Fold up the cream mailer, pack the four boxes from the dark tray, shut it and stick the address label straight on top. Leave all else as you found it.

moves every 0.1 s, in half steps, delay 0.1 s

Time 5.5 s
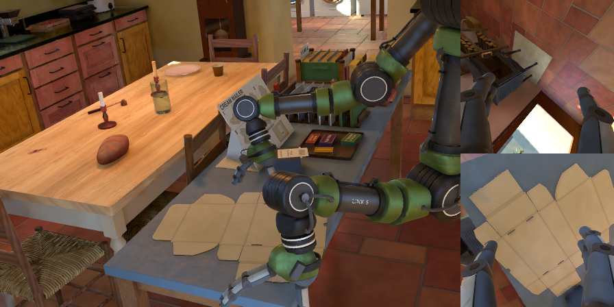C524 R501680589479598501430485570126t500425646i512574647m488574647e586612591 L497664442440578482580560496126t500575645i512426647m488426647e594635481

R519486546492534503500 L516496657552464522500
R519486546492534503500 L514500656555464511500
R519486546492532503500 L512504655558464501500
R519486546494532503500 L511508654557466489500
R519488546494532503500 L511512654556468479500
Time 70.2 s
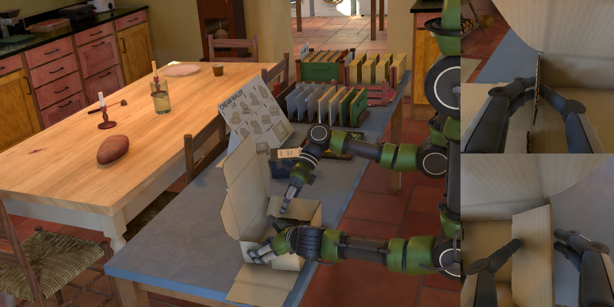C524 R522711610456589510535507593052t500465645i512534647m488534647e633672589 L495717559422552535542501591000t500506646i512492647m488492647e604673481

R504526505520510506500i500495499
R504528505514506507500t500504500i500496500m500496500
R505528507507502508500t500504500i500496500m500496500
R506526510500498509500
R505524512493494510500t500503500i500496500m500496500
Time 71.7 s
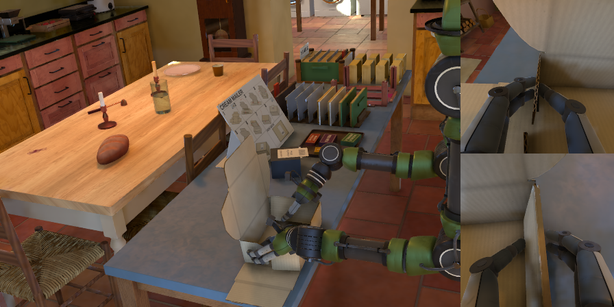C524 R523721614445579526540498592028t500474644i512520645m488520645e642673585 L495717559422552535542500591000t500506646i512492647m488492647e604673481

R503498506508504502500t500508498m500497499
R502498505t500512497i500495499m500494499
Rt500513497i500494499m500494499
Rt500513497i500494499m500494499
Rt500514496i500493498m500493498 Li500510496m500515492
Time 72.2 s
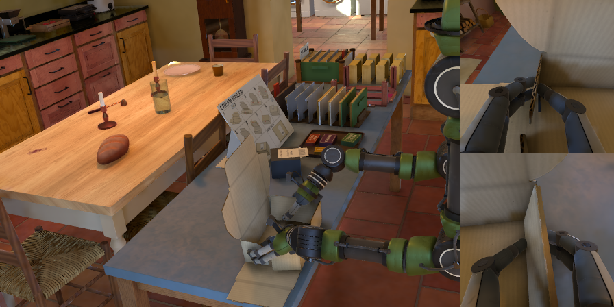C524 R523721614445578530542495591022t500477644i512516645m488516645e643673585 L495717559422552535542501591000t500506646i512492647m488491647e604673481

Rt500515496i500493498m500492498
Rt500516495i500492497m500491497
R501498503t500516495i500491497m500490497
R501498503495498502500t500517494i500490497m500489496
R501498503491494504500t500518494i500490497m500488496
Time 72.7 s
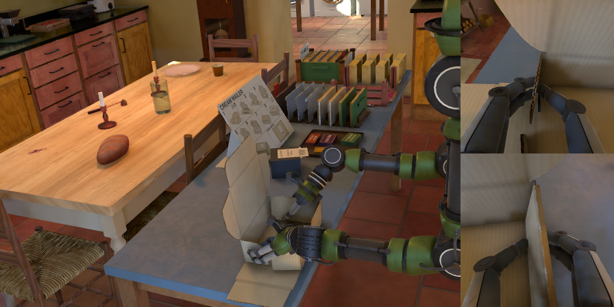C524 R524721614445578530542495591019t500479644i512515644m488515645e643673585 L495717559422552535542501591000t500506646i512492647m488491647e604673481

R500494500490492506500t500519493i500489497
R500490500495494506500t500520492i500489496m500487495
R500490500t500521491i500488495m500486495
R500492500501500503500
Rt500522491i500487496m500485495
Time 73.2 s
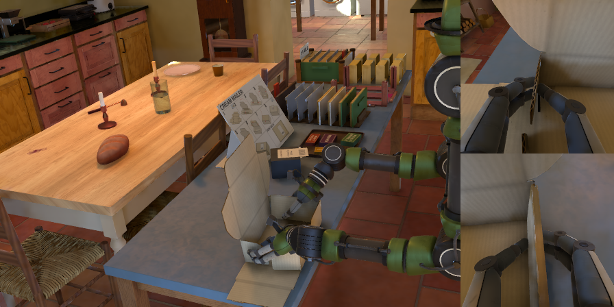C524 R524720615441577525538500592017t500480644i512514644m488514644e643673585 L495717559422552535542501591000t500506646i512492647m488491647e604673481

Rt500523490i500487496
hold
R500500500t500520491i500488495m500486495
R498506499497500496500t500509497i500495498m500494498
R498516499495502488500t500501500i500499500m500499500
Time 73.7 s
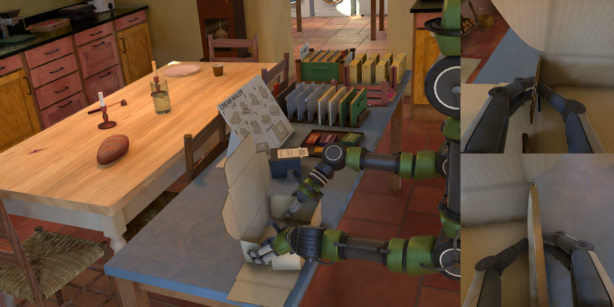C524 R524720615442577525539499592017t500480644i512514644m488514644e643673585 L495717559423552535542500591000t500506646i512492647m488491647e604673481

R498520499496502487500t500501500i500499500
R500520500497502487500m500499500
hold
Rm500498499
R502512501
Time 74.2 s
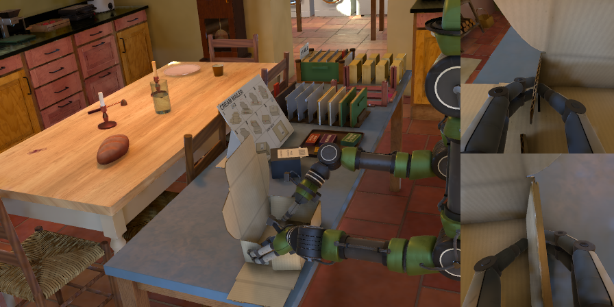C524 R523722615447581524540498592020t500478645i512515645m488515645e640673586 L495717559422552535542501591000t500506646i512492647m488491647e604673481

Rt500503499m500497499
Ri500497499
Rt500501500i500501501m500502501
Rt500508498i500496499m500496500
R503508499t500518493i500488496m500489496
Rt500527488i500480492m500481492
R503504499t500524489i500481492m500481492
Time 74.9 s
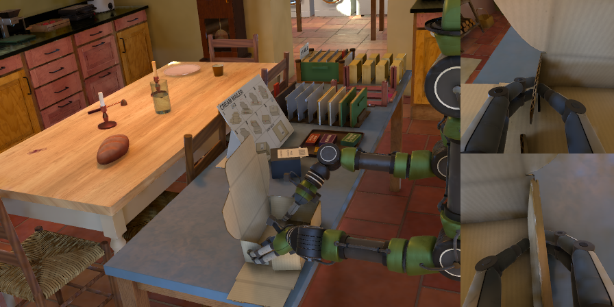C524 R523723615448582525540498592013t500484643i512513645m488514644e639673586 L495717559422552535542501591000t500506646i512492647m488491647e604673481

Ri500480492m500481492
R502500496m500481492
R502494496502498505500
R503486495503498513500
R503482495503498515500
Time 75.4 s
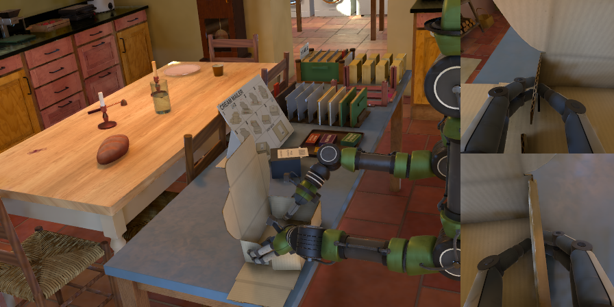C524 R523722615446580526540497592010t500485643i512512645m488512644e640673586 L495717559423552535542501591000t500506646i512492647m488491647e604673481

R503480495503498513500
R502484496503498511500i500480490
R501488498502498510500
hold
hold
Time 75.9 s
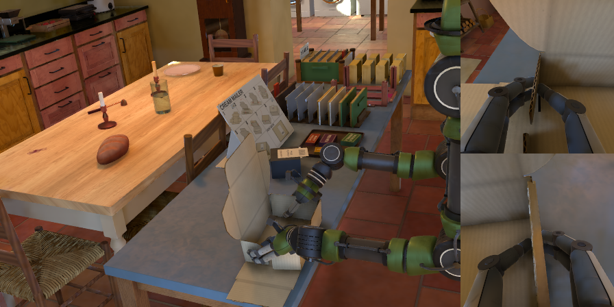C524 R524720615445579528541497591010t500486643i512512645m488513645e642673585 L495717559422552536542500591000t500506645i512492647m488491647e604673481

hold
R500506500496496503500
R500516500496496495500t500515493i500483492m500484493
R500520500494496495500t500512496i500486494m500486495
R503518499t500510497i500488495m500488495
R503510499497498501500t500509497i500489496m500490496
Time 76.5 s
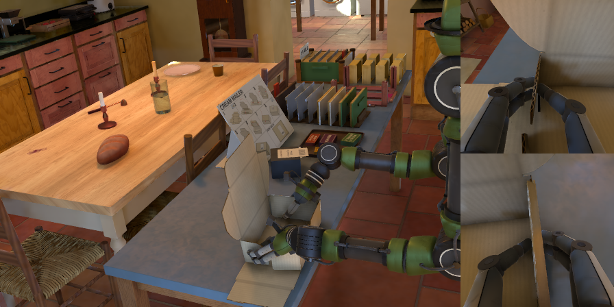C524 R523722615448582526540497591010t500485643i512512645m488512645e639673586 L495717559423552535542500591000t500506645i512492647m488491647e604673481

R502506496t500507498i500491497m500492497
Rt500506498i500492497m500493497
Rt500505499i500493498m500494498
Rt500504499
Rt500506498i500491496m500492497
R501504498499500497500t500515494i500484493m500485494
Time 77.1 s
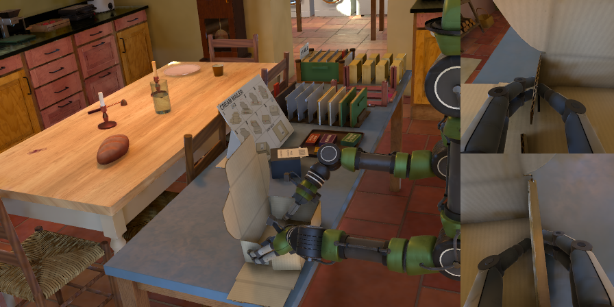C524 R523723615447581525540498592011t500484644i512512645m488513645e640673586 L495717559423552535542501591000t500506646i512492647m488491647e604673481

Rt500521490i500480490m500481491
Rt500520490m500481491
R502500496500500500500t500520490i500479490m500479490
R503492495503500508500t500519491
R503484495504498513500
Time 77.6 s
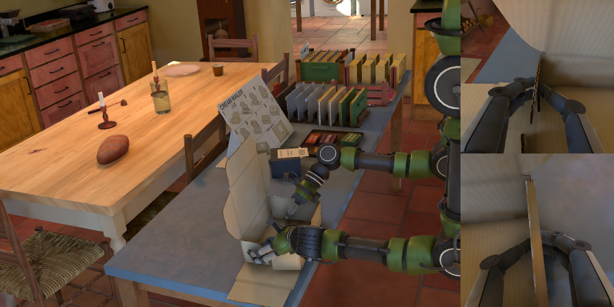C524 R523723615448581525540497591005t500488643i512510644m488510644e640673586 L495717559423553535542501591000t500506645i512492647m488491647e604673481

R503482495506498514500
R503482495504498513500
R502486496
hold
hold
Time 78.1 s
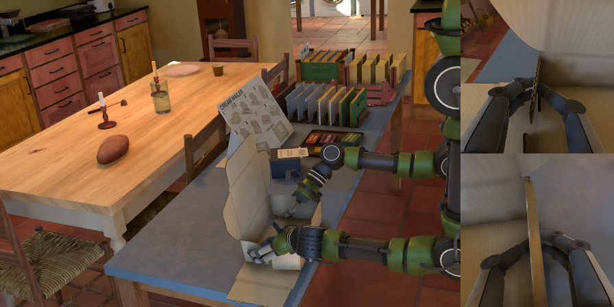C524 R524720615445579528541497591005t500488643i512510645m488511644e642673585 L495717559422552536542500591000t500506645i512491647m488491646e604673481

hold
R501500498503498511500t500516492i500481490m500482491
R501506498506500514500t500513494i500483492m500484493
R504512497510498521500t500510496i500485494m500486494
R504512497510498528500t500509496i500487494m500487494
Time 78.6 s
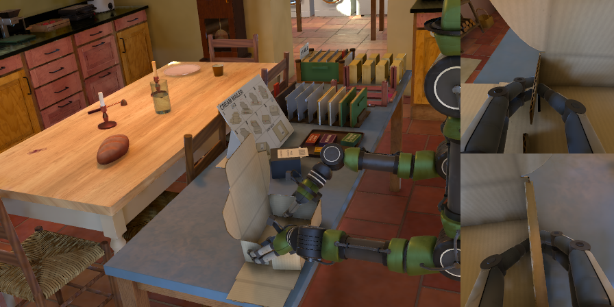C524 R524721615444578530542496591006t500487644i512510645m488510645e643673585 L495717559422552536542500591000t500506645i512492647m488491646e604673481

R504514497511498531500t500508497i500488494m500488495
R504516497511498531500t500508497m500489495
R505524496t500507497i500489494
R506532497t500510495i500492496m500493497
R506536497t500509496i500492497
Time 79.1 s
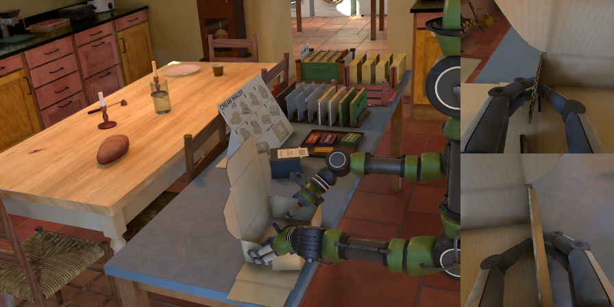C524 R523721616438570535543493590006t500487643i512511645m488511645e646673584 L495717559423552535542500591000t500506645i512492647m488491647e604673481

R509540496m500493498
Rt500507497i500492497
hold
R510542498
Rm500493497
hold
Rt500504498i500493497m500495498
R512544499t500501499i500498499m500498499
R512548499t500499500i500501500m500501500
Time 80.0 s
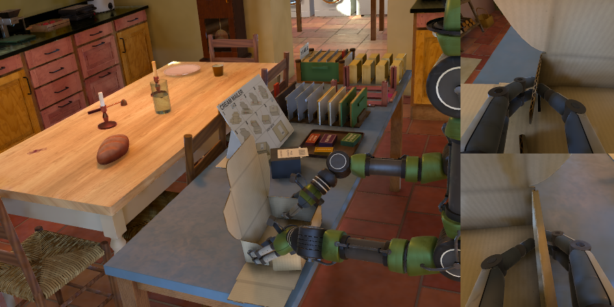C524 R523721615437568536542491590006t500489643i512512646m488512645e646673584 L495717558423553535542500591000t500506645i512492647m488491647e604673481

R512552499
R512556499
hold
R498504504500500500500 L498502504500500500500
hold
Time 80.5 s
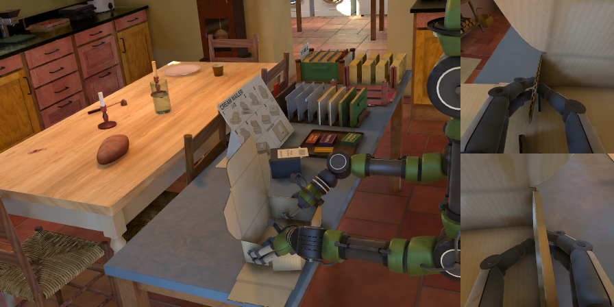C524 R523721615436568536541491591009t500488643i512514646m488514645e645673584 L495717558423553535542500591000t500506645i512492647m488491647e604673481

hold
hold
hold
hold
hold
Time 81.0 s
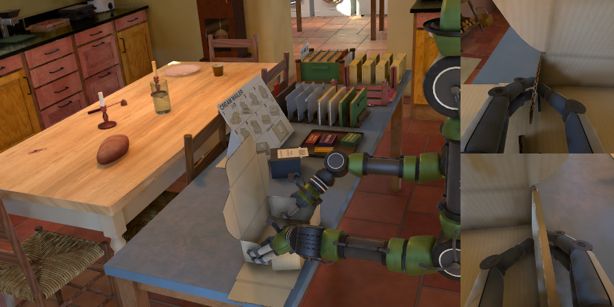C524 R522721616437569536542490590009t500487643i512514646m488514645e645673584 L495717559423553535542500591000t500506645i512492647m488491647e604673481

Rm500498500 L500504500
Rt500496502m500501501
R507502499493496505500t500502500i500495498m500497499 L503506499498500499500
R511502501486490506500t500508497i500491497m500492497 L503508499499500497500
R511504501484490501500t500513495i500488496m500489496 L505510498498500495500
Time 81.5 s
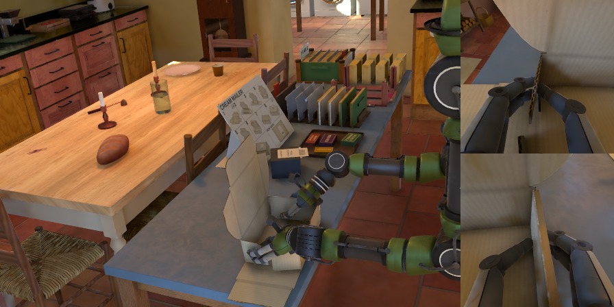C524 R522721616436569534541493591011t500486644i512514646m488514646e646673584 L495717559423553535542501591000t500506645i512492647m488491647e604673481

R508506502485492490500t500511495i500488495 L506512497
R504510500487494482500i500486495m500487495 L506516497498500495500i500509497m500517491
R503514499488496480500t500506498i500486495m500487495 L506518497497500494500
R504514497490496484500m500487495 L506518497
Rt500507497
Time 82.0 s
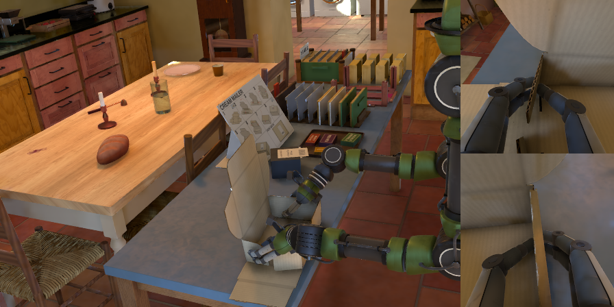C524 R523721617442577527539497592004t500491642i512512646m488512646e641673586 L495718559424555535542501591000t500506645i512492647m488491647e604673481

Ri500489496m500489495
hold
hold
R505510494500500500500t500511495i500487495m500487494
R505504494500500504500t500518490i500481491m500480490
